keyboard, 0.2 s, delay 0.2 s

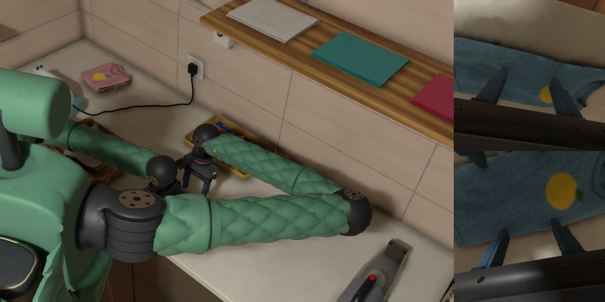R 0 1278 1179, -13 98 -16, -78 -1 62, 66. L -67 1277 1095, 13 98 16, -78 0 62, 66. Base. Camera 1340, 6 68 73, 100 -8 0

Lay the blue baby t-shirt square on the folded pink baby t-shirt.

R> f18 s1 L> f18
